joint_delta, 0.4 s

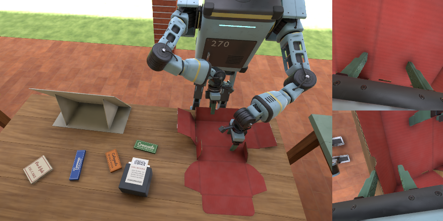R joints 101 21 -117 123 49 -72 20, 358 -53 67, 32 7 -94, 94 6 33, 47. L joints 84 13 -92 69 72 -77 -27, 515 53 15, 0 -1 -100, -100 -6 0, 89. Torso joints 482. Base. Camera 1016 -225 867, -61 -8 -79, -13 99 0

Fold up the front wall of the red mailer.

R517533531425641591360482 L493499496498496508499501 B500500500
